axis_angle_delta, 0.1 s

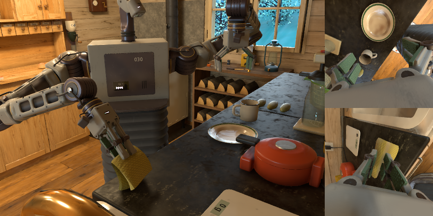R 599 -29 998, 49 51 -71, -50 -50 -71, 20. L 288 397 1153, 0 0 -100, 0 -100 0, 112. Camera 1309 7 1383, -94 10 -34, 12 99 -3

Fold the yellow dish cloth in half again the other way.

right position: 2.4 4.4 -0.3; rotation: 0.66 -0.75 -0.02 0.6; gripper: 2.0
left position: 0.0 0.1 0.0; rotation: -0.54 -0.80 0.27 0.1
